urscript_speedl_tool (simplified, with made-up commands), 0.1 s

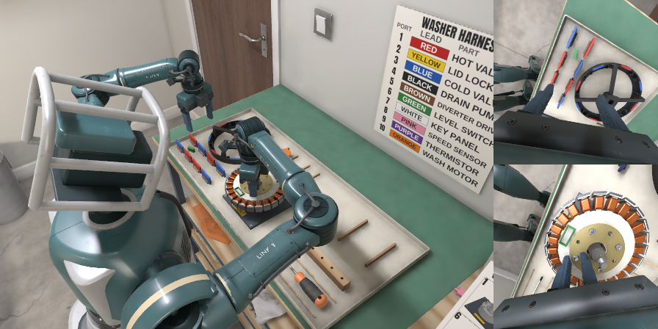R -35 781 753, -1 100 0, 25 1 97, 18. L -208 724 1022, 0 100 -1, 68 1 74, 80. Base. Camera 878, -5 67 74, 100 7 0

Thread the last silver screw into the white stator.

right: speedl(in_tool([-0.002, -0.005, -0.001, 0.02, 0.04, -2.16]), a=5)
right: rq_move(212)
left: speedl(in_tool([0.000, 0.000, 0.000, 0.00, 0.00, 0.00]), a=5)
left: rq_move(69)
set_base([0.000, 0.000, 0.00])
